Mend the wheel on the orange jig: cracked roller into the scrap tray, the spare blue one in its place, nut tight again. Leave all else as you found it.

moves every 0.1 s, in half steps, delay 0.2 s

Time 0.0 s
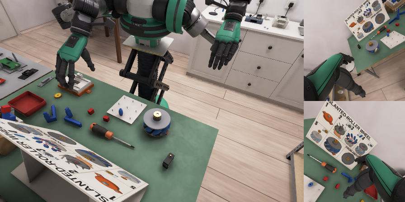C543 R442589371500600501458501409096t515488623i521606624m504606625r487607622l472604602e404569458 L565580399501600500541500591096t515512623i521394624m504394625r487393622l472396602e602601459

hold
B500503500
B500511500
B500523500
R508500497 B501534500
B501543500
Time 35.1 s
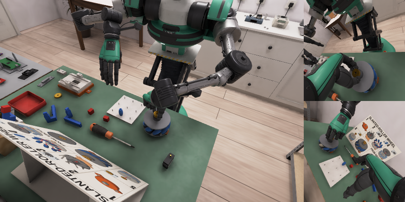C543 R467604398500600500501500400096t515488623i521606624m504606625r487607622l472604602e413581484 L512621361501600500529500404022t515473624i524437626m506436625r490460562l479460556e580582385

L502500500500394502500
L502498498500386502500t504479494i497512496r500499497l500499498
L502498498498386502500e602500527
L502498500498386502500r500499498l500499498
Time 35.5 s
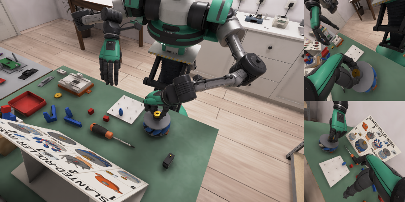C543 R467604398500600500501500400096t515488623i521606624m504606625r487607622l472604602e413581484 L512621361501600500583499444022t514473624i524437626m506436625r490460559l479460554e599585388

L502498500500386502500
L502500502500390502500
L502500502500390500500i498513496r500499499l500499499e524512513
L500500502498388500500
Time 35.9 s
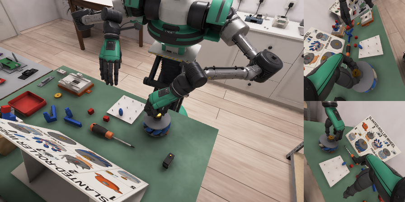C543 R467604398500600500501500400096t515488623i521606624m504606625r487607622l472604602e413580484 L512621361501600501598499520022t514473624i524437626m506436625r490459557l478459552e613584393

L500500502498386500500
L500498502498386498500t504479494r500499499
L500500502500392498500t503486497i499509498m500507498
L500500502500408498500t501497499i500502499m500502499r500500501
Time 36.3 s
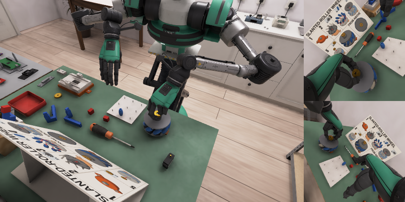C543 R467604398500600500501500400096t515488623i521606624m504606625r487607622l472604602e413581483 L512621361500600500554500584022t514473624i524437626m506435625r490458556l478458551e609588392

L502500502500440498500t500501500i500499500m500499500r500501501
L502500502500494498500t500501500i499499500m500499500e494496497
L502500502500544498500t500502500i499498500m500499500e537484504
L502500502500582498500t500503500i499498500m500498500
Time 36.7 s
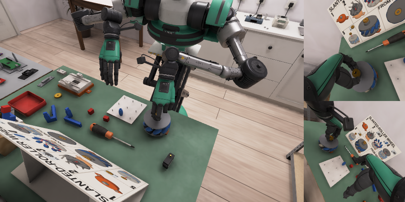C543 R467605398500600500501500400096t515488623i521606624m504606625r487607622l472604602e413581483 L512621361500600500517500599026t514475624i524435626m506433626r490458557l478458551e600591390

L502500502500604500500t500506500i500492499m500494499r500500502l500501501
L502498500500614500500t501503500i500492498m500494499r500500504l501502505
L502498498500614502500i500495499r500501503l500501503
L500498498500612502500i500499500m500499500r500503504l501502503
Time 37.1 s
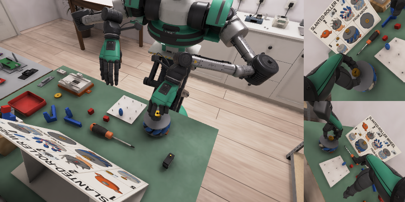C543 R467604398500600500501500400096t515488623i521606624m504606625r487607622l472604602e413581484 L512621361502600500574498567037t514479624i524427625m506428625r490459559l478459553e612587393

L500498496500610502500i500502500m500501500r500502504l501502503
L500498496500612502500i500502500r500500502
L500498498500614502500r500500502
L498500500502614502500r500500502l500500501
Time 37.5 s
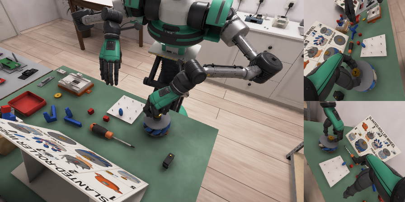C543 R467604398500600500501500400096t515488623i521606624m504606625r487607622l472604602e413581484 L512621361502600500600498495037t515479624i524427625m506427625r490461564l479462557e610586392

L498498500502614500500t500497500i500503500m500503500r500499502l500499502
L498500500502614500500t500495500i500505500m500504500e395482476
L500498500500610500500m500504500
L500498500500594498500t500496500i500505500m500504500
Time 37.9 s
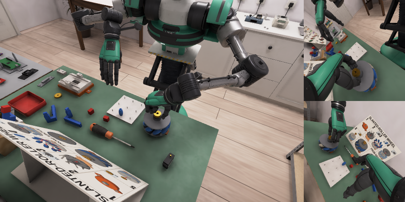C543 R467604398500600500501500400096t515488623i521606624m504606625r487607622l472604602e413581483 L512621361500600500566500425031t515477624i524430625m506430625r490460566l479461559e592586387

L500498502500570498500t500496500i500505500m500504500
L500498502500538498500t500501500i500502500m500504500
L502500502500514498500t500495498i499502499m500501499
L502500500t500486496i499505498m500503498r500500497l500500498
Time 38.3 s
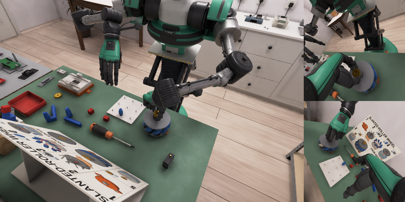C543 R467604398500600500501500400096t515488623i521606624m504606625r487607622l472604602e413581483 L512621361500600500521500402025t516475625i524434626m506434625r490460566l479461559e578582385

Lt501481495i499507498m500505498
L500498500500494500500t501486497i499505499m500505499r500500497l501500497
L500498502500472500500r500500497
L500500502500446500500t501488497i499506498l501499498
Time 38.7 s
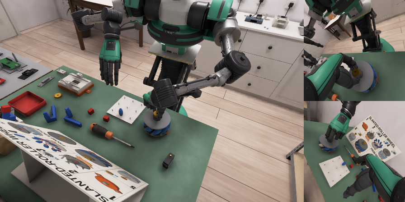C543 R467604398500600500501500400096t515488623i521606624m504606625r487607622l472604602e413581484 L512621361500600500521500402023t515472624i524434625m506433625r491460563l479461557e578582385

L500500502500418500500m499506498r500500497l500500498e581516507
L500500500498398500500t502486496l500500498
L500498500498388502500t502485496i499506499r499500497l500500498
L500498500500386502500t502484495i499508498m500507497l500499498
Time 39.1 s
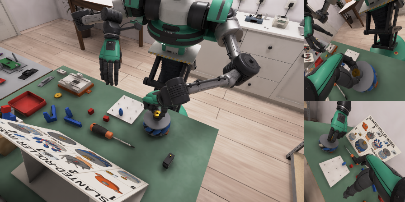C543 R467604398500600500501500400096t515488623i521606624m504606625r487607622l472604602e413581484 L512621361501600500567499426023t515472624i524435625m506434625r491460560l479460554e592585386

L500498500500386502500t502482495i499509498m500508497r500499498l500499498
L500498502500388502500e577488524
L500498502500390502500r500499499l500499499
L500498502500390502500r499499499l500499499
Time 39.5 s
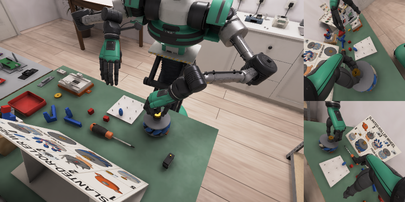C543 R467604398500600500501500400096t515488623i521606624m504606625r487607622l472604602e413581484 L512621361502600500600498497022t515472624i524435625m506434625r490459557l479459552e610586392

L500498502500390500500
L500498502500388500500
L498498502500386500500r500498499
L498498500500388500500t501487496i499507498m500507498r500499500
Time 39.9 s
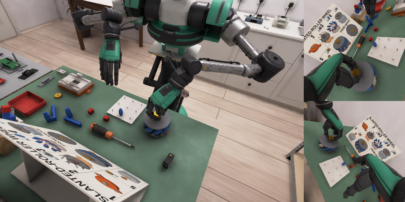C543 R467604398500600500501500400096t515488623i521606624m504606625r487607622l472604602e413581483 L512621361500600500573499568022t515471624i524435625m506433625r490458556l478458551e613585393

L500498500500404498500t500496499i500502499m500502499e425516480
L500498500500430496500t500501500i500499500m500499500r500501500
L500500502500482496500i500499500m500499500r500501500
L502500502500534498500t501501500i500498500m500498500
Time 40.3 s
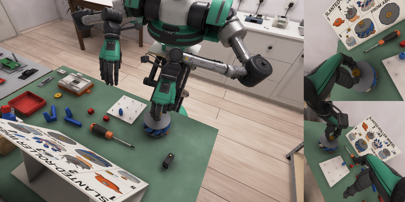C543 R467604398500600500501500400096t515488623i521606624m504606625r487607622l472604602e413581483 L512621361499600500516500599025t514473624i525434625m506432625r490458556l478458551e600589389

L504500500500578498500t501502500i500497500m500498500
L504500500500602500500t500505500i500495500m500496500r500500502l500501501
L502500500500612500500i499496500
L502500500500614500500m500499500r500501505l501502505
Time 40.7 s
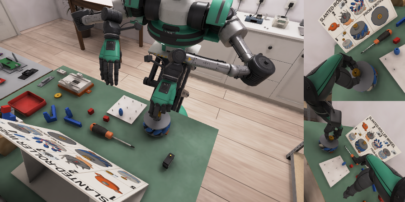C543 R467604398500600500501500400096t515488623i521606624m504606625r487607622l472604602e413581483 L512621361501600500564500577033t515476624i524429625m506428625r490458557l478459552e609587392

L500500498500612502500l501501504
L500500496502610502500
L500500496502610502500r500500502l500500502
L500500500502612502500r500500502
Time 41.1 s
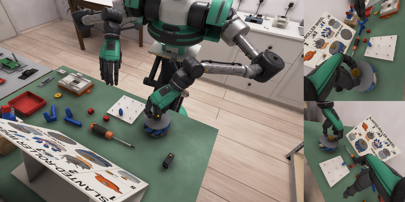C543 R467604398500600500501500400096t515488623i521606624m504606625r487607622l472604602e413581484 L512621361502600499598499519035t515478624i524428625m506428625r490459561l479460556e613585393

L500498500502614502500r500500502l500500502e422498473
L498498500500616500500t500498500i500502500m500502500r500500503l501500503
L498498500500616500500t500496500i500505500m500505500
L498500502502612498500i500505500
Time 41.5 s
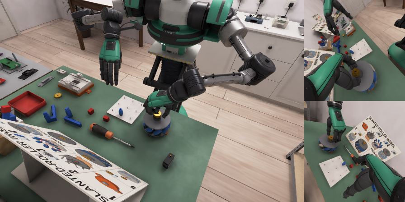C543 R467604398500600500501500400096t515488623i521606624m504606625r487607622l472604602e413581483 L512621361500600499582499443034t515478624i524428625m506429625r490459564l479461558e599585388

L500498502502596498500t500496500i500505500m500505500
L500498502500576498500t500497500i500505500m500505500
L502498502500544498500t500501500i500503500m500502500
L500500502500518498500t500494499i500503499m500502499l500500499
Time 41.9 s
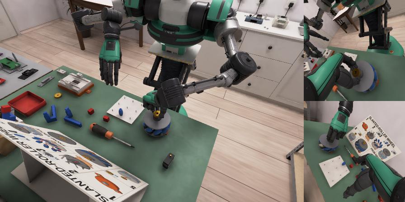C543 R467605398500600500501500400096t515488623i521606624m504606625r487607622l472604602e413581483 L512621361499600500528500404025t515474624i524434626m506434626r490459566l479461560e580582385

Lt501485496i499505498m500505497r500500497l500500497
Lt501479494i499508497m500508496
L502498500500498498500r500500497l501500497
L500498502500478500500t500486496i499507498m500506498r500500497l501500498e522498498
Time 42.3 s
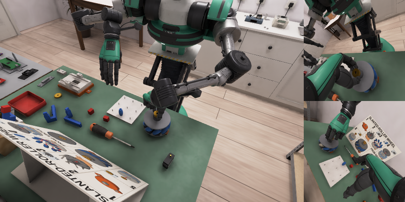C543 R467604398500600500501500400096t515488623i521606624m504606625r487607622l472604602e413581483 L512621361500600500520500402023t515473624i524435625m506435625r490459563l479460557e578582385

L500498502500452500500t500487497i499506499l501500498
L502498500500422500500t501487497r500500497l500500498
L502498500500400502500l500500498
L500498500500388502500t503485496i499507498m500508498r500499497l500500498
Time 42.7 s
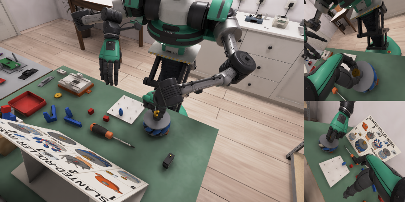C543 R467604398500600500501500400096t515488623i521606624m504606625r487607622l472604602e413581484 L512621361501600500549499413023t514473624i524435625m506435625r490460560l479460555e586583385

L500498500500386502500t503483495i498508497m500509497l500499498e605506524
L502498500500386502500t503481494i498509497m500510496r500499498
L502498502498386502500l500499499
L500498502498388502500r499499499l500499499
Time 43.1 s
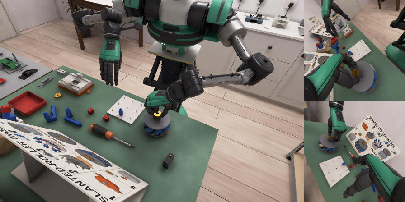C543 R467605398500600500501500400096t515488623i521606624m504606625r487607622l472604602e413581484 L512621361501600500596499473022t515472624i524435625m506435625r490459557l479460552e606585390

L500498502500392502500e532504517
L500498502500390502500
L500498502500388500500
L500498502498386498500
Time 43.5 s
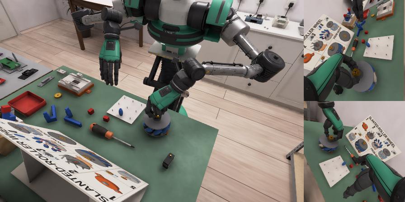C543 R467604398500600500501500400096t515488623i521606624m504606625r487607622l472604602e413581484 L512621361501600501587499549022t514472624i524435625m507434625r490458556l478459551e614585393

L500498502498386498500t503485496i499508498m499509497r500499499
L500498502498400498500t501494499i499504499m500504499
L500498500498424498500t500501500i499500500m501500500r500501500
L500498500500474498500i500499500m500499500r500501500
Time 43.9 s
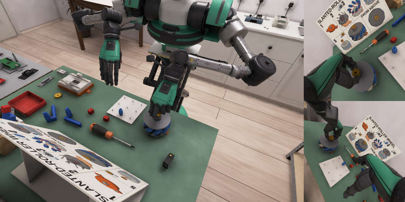C543 R467605398500600500501500400096t515488623i521606624m504606625r487607622l472604602e413581483 L512621361499600500528500596023t514472624i524434625m506434625r490457556l478458551e603590391

L500498502500524498500t500501500i500498500m500498500
L502500502500570498500t500502500i500498500m500498500
L502500502500598500500t500504500i500496500m500495500r500500501l500500501
L502500500500610500500i500496500r500501504
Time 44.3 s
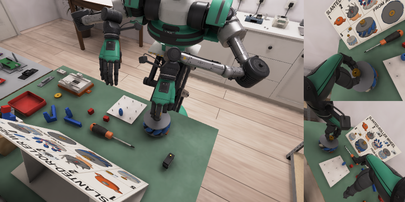C543 R467604398500600500501500400096t515488623i521606624m504606625r487607622l472604602e413581484 L512621361501600500536500593028t514474624i524432625m507431626r490458556l478459551e604590391

L502498498500612500500t501503500r500501503l501502505
L502498498500612502500r500501506l500501503
L502498496500610502500l501502504
L500500498500610502500m500501500r500500504l501502503
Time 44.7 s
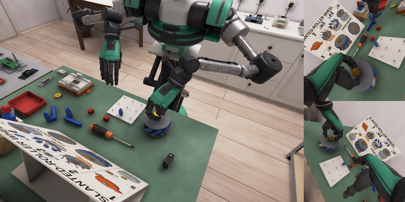C543 R467604398500600500501500400096t515488623i521606624m504606625r487607622l472604602e413581484 L512621361502600500591498541035t515478624i524428625m507427626r490460561l478460555e613586393

L498500498502612502500r500500502l501501503
L500500498502614500500r500500502
L500500500502614500500i500501500m500502500l500499502e410492472
L498500502500614500500t500496501i500505500m500506500r500500501
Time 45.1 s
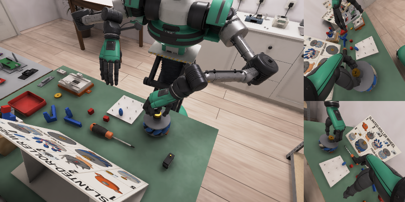C543 R467604398500600500501500400096t515488623i521606624m504606625r487607622l472604602e413581484 L512621361501600500593499464035t515478624i524428625m507428626r490460565l479461558e604587390

L498498502500614498500
L500500502500602498500t500495500i500505500m500506500
L500498500502580498500t500494500i500505500m500506500e420472491
L502498500500550496500t500499500i500505500m500501500
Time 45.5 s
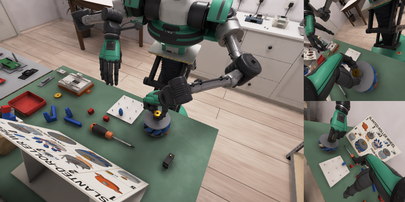C543 R467605398500600500501500400096t515488623i521606624m504606625r487607622l472604602e413581484 L512621361499600500535500406026t515475625i524434625m506434626r490460566l479461560e584584385

L502498500500522496500t500498499i500501500m500502499
Lt500490497i499504498m500506497r500500499l500500499
L502500500500500500500t501482495i499507497m499510496r500500497l500500497
Lt501478493i498510497m499512495l501500497
